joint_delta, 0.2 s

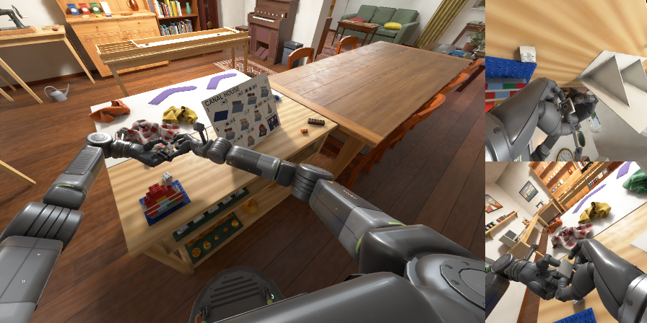R joints 59 12 -68 72 -133 17 -87, 598 151 144, 0 96 -28, 99 -3 -10, 28, tips 16 17 107, 16 77 108, 6 44 74, -10 40 66, -22 39 60. L joints 63 25 -45 36 118 -92 94, 596 137 151, 0 -96 26, 18 26 95, 16, tips 15 -25 107, 17 -67 108, 6 -45 64, -10 -42 58, -22 -41 53. Torso joints 280. Base. Head -13 46. Camera 97 -17 587, 64 -16 -75, -23 -97 1

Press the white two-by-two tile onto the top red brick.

R499500501501499500500498t500503499i500498500m500500499r500500500l500500500 L500500500500500500500496t499498499i501504498m500500500r500501500l501501501 B500500500
